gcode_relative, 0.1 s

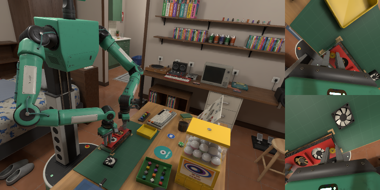R 458 -152 66, 0 0 -100, -25 -97 1, 20. L 458 41 68, 1 1 -100, 66 -75 0, 20. Camera 963 -808 773, -38 83 -41, 89 45 8

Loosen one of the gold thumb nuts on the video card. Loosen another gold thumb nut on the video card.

T1 G91 G1 X-1.0 Y0.3 Z0.0 A0.1 B-0.3 C12.2 S0.3
T2 G91 G1 X0.0 Y0.3 Z0.0 A-0.1 B0.2 C12.7 S0.3
